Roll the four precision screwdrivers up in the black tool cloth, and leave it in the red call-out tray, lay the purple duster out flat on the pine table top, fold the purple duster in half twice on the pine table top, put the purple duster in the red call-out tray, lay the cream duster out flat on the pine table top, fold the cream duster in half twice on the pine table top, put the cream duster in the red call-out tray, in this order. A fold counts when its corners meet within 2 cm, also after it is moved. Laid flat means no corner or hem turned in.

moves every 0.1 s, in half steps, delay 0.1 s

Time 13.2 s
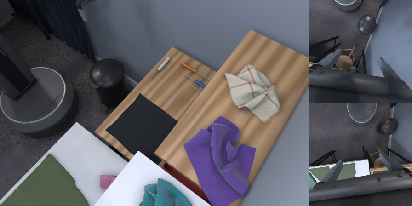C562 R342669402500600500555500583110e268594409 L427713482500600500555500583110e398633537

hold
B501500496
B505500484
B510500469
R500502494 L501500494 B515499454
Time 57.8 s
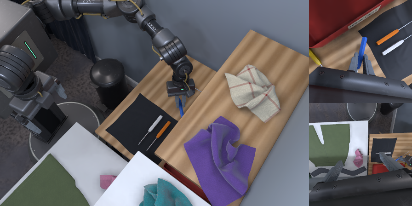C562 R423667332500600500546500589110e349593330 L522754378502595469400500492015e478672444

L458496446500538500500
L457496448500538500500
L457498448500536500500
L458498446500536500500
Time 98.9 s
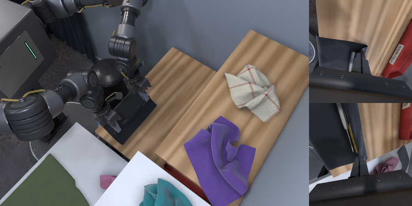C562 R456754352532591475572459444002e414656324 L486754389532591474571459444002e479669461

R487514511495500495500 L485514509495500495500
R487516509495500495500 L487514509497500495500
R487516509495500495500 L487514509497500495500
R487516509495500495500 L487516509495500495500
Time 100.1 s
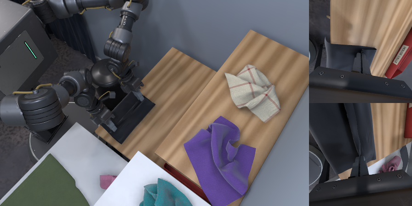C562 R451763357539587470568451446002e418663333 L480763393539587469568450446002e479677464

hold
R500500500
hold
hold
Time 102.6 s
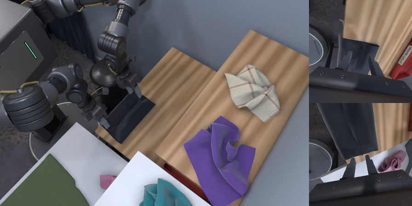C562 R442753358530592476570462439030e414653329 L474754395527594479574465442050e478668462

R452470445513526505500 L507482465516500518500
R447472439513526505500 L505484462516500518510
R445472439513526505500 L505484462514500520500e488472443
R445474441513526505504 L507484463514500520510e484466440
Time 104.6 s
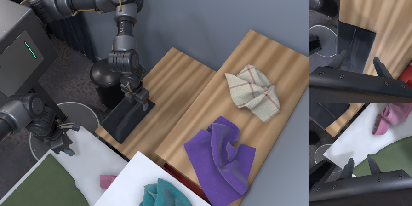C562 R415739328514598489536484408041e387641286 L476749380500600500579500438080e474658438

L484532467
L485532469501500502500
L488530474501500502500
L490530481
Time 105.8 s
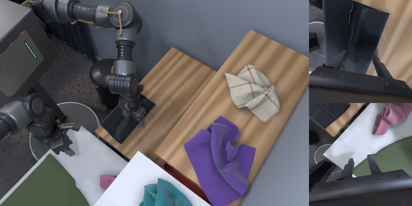C562 R415739328514598489536484408041e387641286 L472765371498600502579503438080e472671425

L500500500
hold
L500500500500500500494
hold
hold
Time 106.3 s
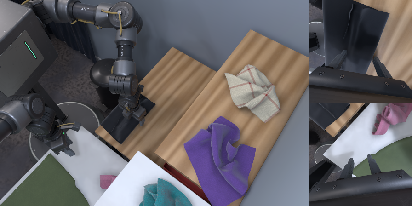C562 R415739328514598489536484408041e387641286 L472765371498600502579503438074e472671425

hold
L500500500500500500494
hold
hold
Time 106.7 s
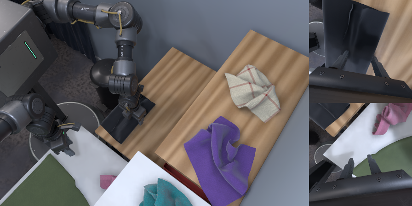C562 R415739328514598489536484408041e387641286 L472765371498600502579503438068e472671425

hold
L500498500500500500494
hold
hold
hold
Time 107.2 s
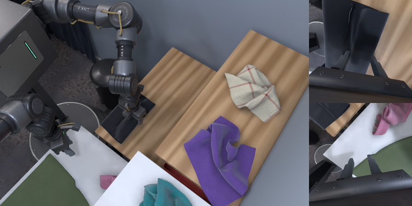C562 R415739328514598489536484408041e387641286 L472765371498600502579503438062e472671425

L500500500500500500494
hold
hold
hold
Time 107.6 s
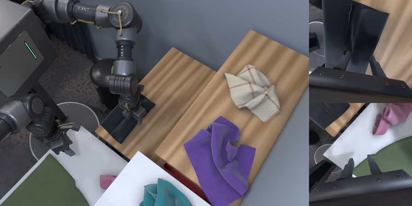C562 R415739328514598489536484408041e387641286 L472765371498600502579503439056e472671425

L498500500500500500494
hold
hold
hold
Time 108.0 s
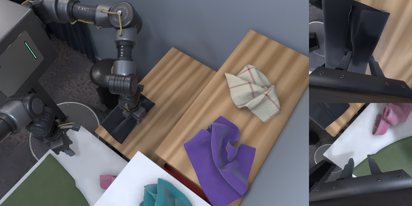C562 R415739328514598489536484408041e387641286 L472765370498600502579503439050e472671425

L500500500500500500494
hold
hold
hold
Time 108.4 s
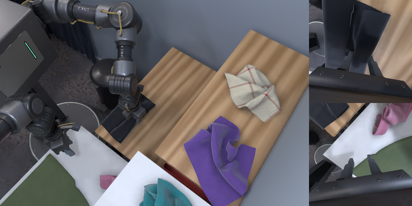C562 R415739328514598489536484408041e387641286 L472765370498600502579503439044e472671425

hold
hold
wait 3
L500500502500500500494
hold
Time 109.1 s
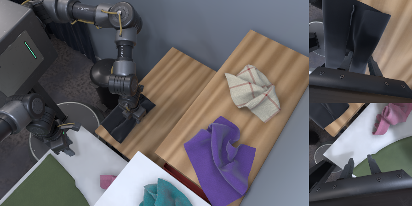C562 R415739328514598489536484408041e387641286 L472765370498600502579503439044e472671425

hold
L500500500500500500494
hold
L500500500500500500494
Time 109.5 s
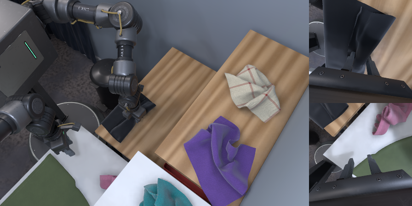C562 R415739328514598489536484408041e387641286 L472765371497600502579503439033e472671425

hold
L500498500500500500494
hold
L500500500500500500494
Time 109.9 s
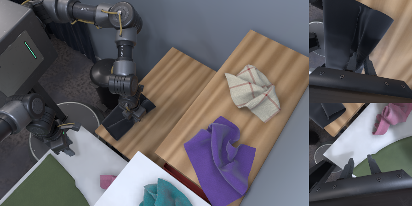C562 R415739328514598489536484408041e387641286 L472765371497600502579503439021e472671425

hold
L500500500500500500494
hold
hold
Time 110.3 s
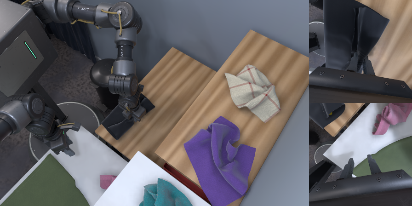C562 R415739328514598489536484408041e387641286 L472765371497600502579503439016e472671425

hold
L500500500500500500494
hold
hold
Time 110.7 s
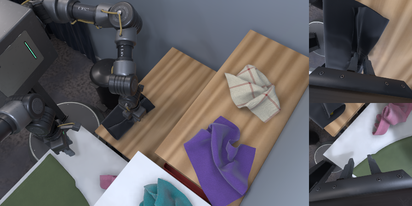C562 R415739328514598489536484408041e387641286 L472765371497600502579503439016e472671425

hold
hold
hold
hold
hold
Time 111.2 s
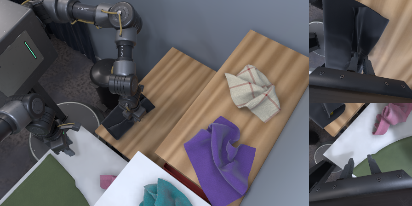C562 R415739328514598489536484408041e387641286 L472765371497600502579503439016e472671425

hold
hold
hold
hold
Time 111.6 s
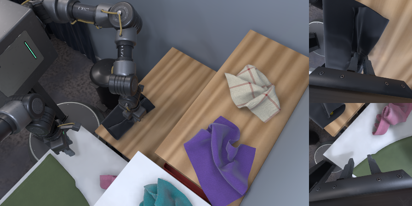C562 R415739328514598489536484408041e387641286 L472765371497600502579503439015e472671425

hold
hold
hold
hold
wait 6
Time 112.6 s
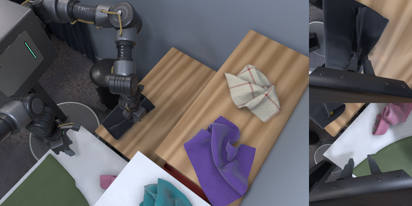C562 R415739328514598489536484408041e387641286 L472765371497600502579503439015e472671425

hold
hold
hold
hold
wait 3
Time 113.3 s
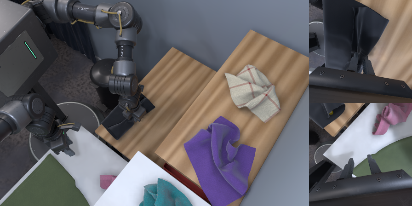C562 R415739328514598489536484408041e387641286 L472765371497600502579503439015e472671425

hold
hold
hold
hold
hold
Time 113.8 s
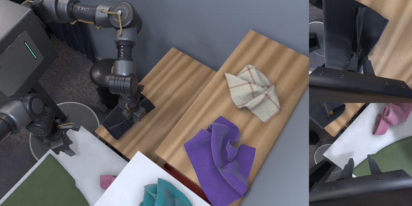C562 R415739328514598489536484408041e387641286 L472765371497600502579503439015e472671425

hold
hold
L498500500500500500496
hold
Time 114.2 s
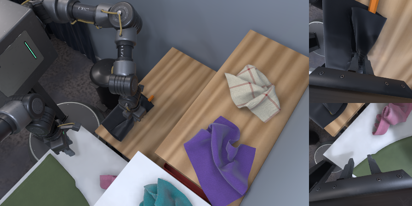C562 R415739328514598489536484408041e387641286 L472765371497600502579503439012e472671425

L500500500500500500497
L500500500500500500504
hold
hold
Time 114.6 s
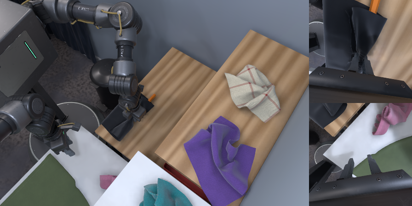C562 R415739328514598489536484408041e387641286 L472765370497600502579504439012e472671425

hold
hold
L502498500490500489500
L502496499483500477500e509488529
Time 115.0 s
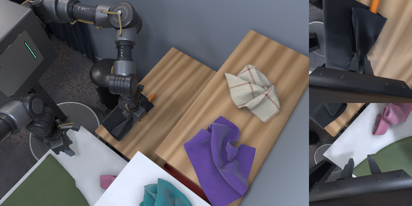C562 R415739328514598489536484408041e387641286 L472765370500600501579501438011e472671426

L502494499476500471500
L502494499476500471500
L503494497476500471500
L503496495478500472500
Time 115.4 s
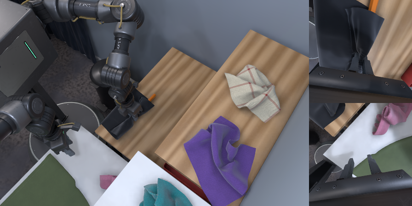C562 R415739328514598489536484408041e387641286 L472764370520597484576475440011e475669432

L505496497478500472500
L505496497478500472500
L503496497476500471504
L505496497476500471500e500508494
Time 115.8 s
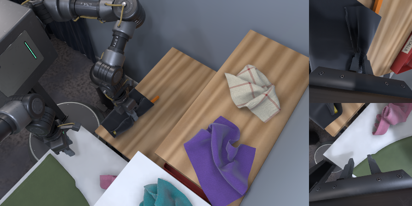C562 R415739328514598489536484408041e387641286 L473763369536589472570454445010e475670434

L505496495477500469500
L505496495479500470504
L505496495478500472500
L505494497478500474504
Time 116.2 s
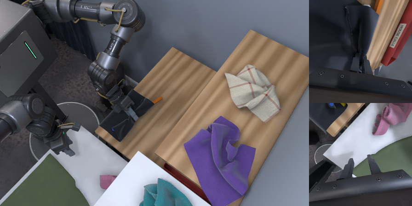C562 R415739328514598489536484408041e387641286 L474762368553574458558432454009e475673432

L504496499486500482500
L500498498
L500498498500500498504
hold
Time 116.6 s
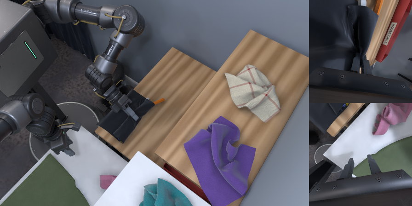C562 R415739328514598489536484408041e387641286 L475762368560564453551423460006e474677429

hold
hold
hold
hold
R512504501505494495495
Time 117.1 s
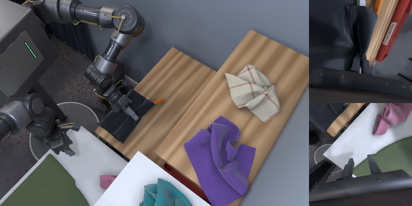C562 R415739328514598489536484408041e387641286 L475762368560564453550423460006e474677429

R524510504513488489500
R530514505516484485493e479528462
R530514505516484485493e479530462
R532512506516484487494
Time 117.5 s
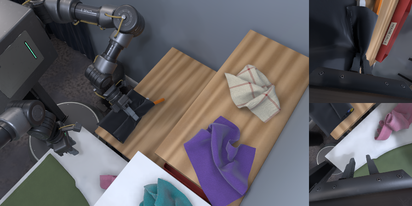C562 R420741329521598498543489410029e384646279 L475762368560564453550423460006e474677429

R531512508516484487495
R529512507514484485500
R530514505516484485496
R529514507516484485500
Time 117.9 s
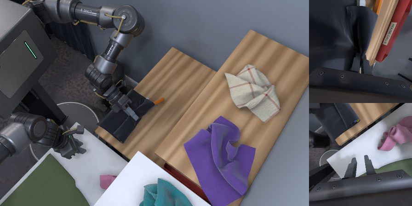C562 R426744330530595511552494415020e379655271 L475762368560564453550423460006e474677429

R529512507516484485496
R529512507516484485500
R532512506516484487496
R530514505516484487500
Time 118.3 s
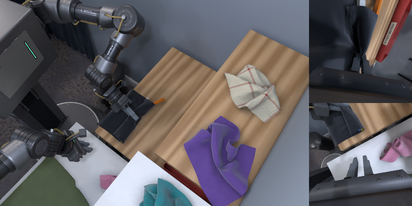C562 R431746331536590524560497420016e376662266 L475762368560564453550423460006e474677429

R530514505516484485497
R529514507516484485500
R529512507516484485500
R530512505516484485500
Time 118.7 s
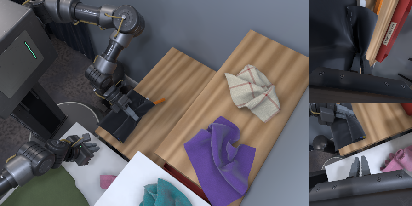C562 R438749333541582539569500428008e370674261 L475762368560564453550423460006e474677429

R530512505516484485497
R530512505516484485500
R528512505514486487500
R518508502508492492500
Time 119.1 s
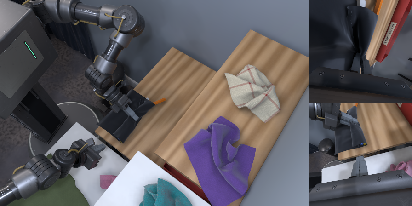C562 R443751334543574551576500435000e369681259 L475762368560564453550423460006e474677429

R508502502
hold
hold
hold
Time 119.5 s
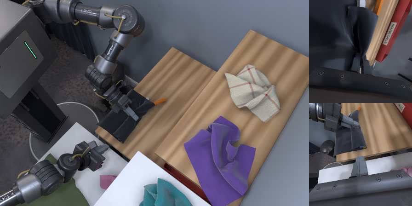C562 R446752334544571555579500438000e368684259 L475762368560564453550423460006e474677429

hold
R500500500
hold
hold
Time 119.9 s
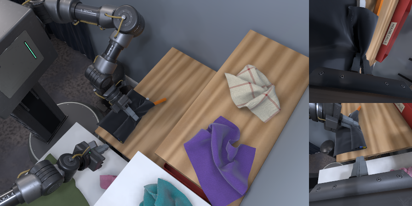C562 R446752334544571555579500438000e368684259 L475762368560564453550423460006e474677429

hold
hold
hold
hold
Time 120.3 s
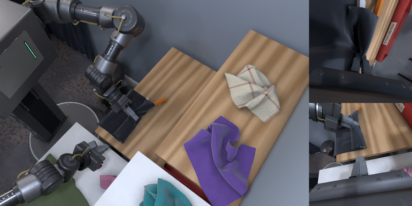C562 R446752334544571555579500438000e368684259 L475762368560564453550423460006e474677429

hold
hold
hold
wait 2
L500498502500500500510
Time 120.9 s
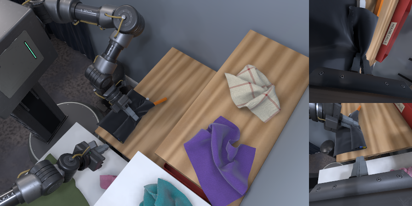C562 R446752334544571555579500438000e368684259 L475762368560564453550423460006e474677429

L500496502
L498496501
L498496501500500500511
L496496501
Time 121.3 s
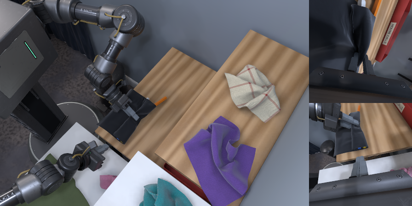C562 R446752334544571555579500438000e368684259 L474761368560564453550423460023e474676428

L495494503500500500505
L490494508501500502500
L482494514503500505505
L479494517504500507500
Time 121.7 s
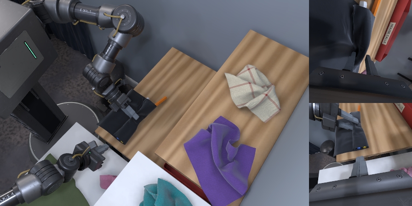C562 R446752334544571555579500438000e368684259 L473760369560565453551424460034e474674427

L477494517504500507506
L481492518505500505500e489468485
L483488518506500508500e490460491
L489482518513498514500
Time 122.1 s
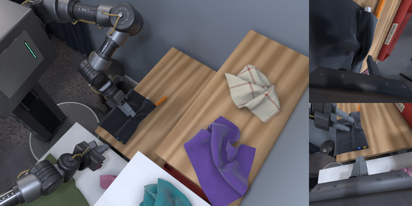C562 R446753334544571555579500438000e368684259 L469759372557569455554427458040e473671426

L494478517517498521500
L500472516520500526500
L502470517520502528500
L504470517520502528500
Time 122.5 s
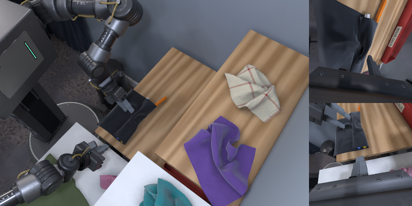C562 R446752334544571555579500438000e368684259 L468755376548580463563440451040e473662433

L510472519520500526500
L521476522520500526500
L532482527520500526500
L542486529518500525500
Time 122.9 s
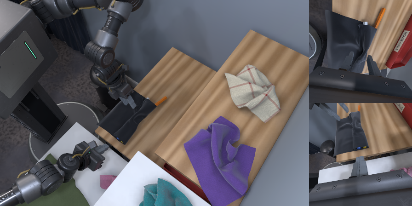C562 R446752334544571555579500438000e368684259 L470749380532592475572460443040e474656444

L546488532519500523500
L547488533519500523500e499490518
L549486533519500523500e497488505
L548486531519500523500
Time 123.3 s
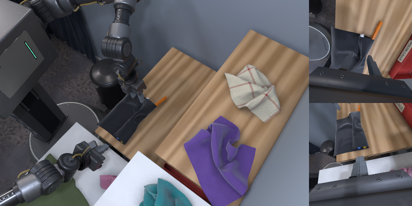C562 R446752334544571555579500438000e368684259 L479746386515598488577481439040e475655450

L544490530517500523500e494488482
L529492518511500515500
L513496507
hold
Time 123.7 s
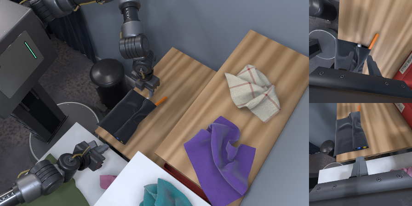C562 R446753334544571555579500438000e368684259 L488744392499600499578500438040e474652448

hold
hold
R507508506492500508506 L517512513502502499495
R514514512482500516508 L535522523502504499500
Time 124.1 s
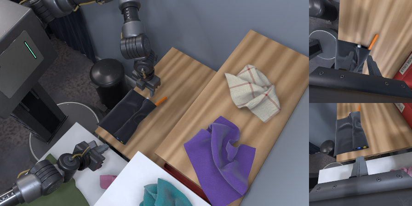C562 R446752334544571555579500438000e368684259 L488744392500600499579500438040e474652448

R517518515474500520500 L548528531500506500494
R519518515472500520503e578454557 L550528531500508500500
R517518515472500522500 L546528528500508500494
R514516512474500520504 L543526525500508498500
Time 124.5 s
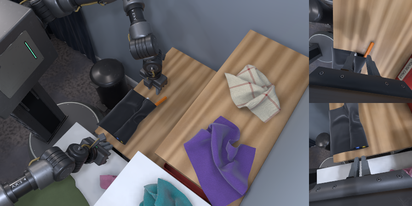C562 R450756337532585542579500438008e385675270 L497750398500600500575500434029e475657450

R512518511474500520500 L541526525500506498494
R514518512474500520500 L538528522500506498500
R512516511480500515500 L529528516500506500500e507528504
R508514508487500509500 L518530509e508532502
